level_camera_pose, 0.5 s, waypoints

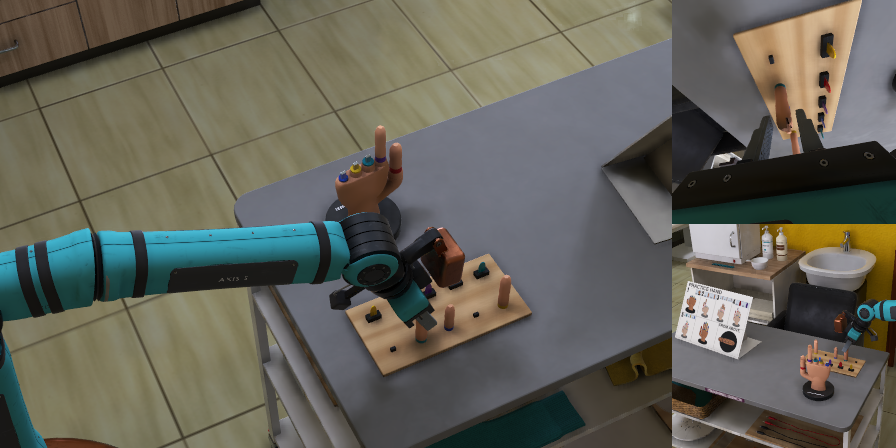R 83 1401 1032, 38 91 18, -43 0 90, 33. Camera 1480, -3 75 66, 100 4 0
R521850508538591518457500590033

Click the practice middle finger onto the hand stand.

R521854508538591517458500591000
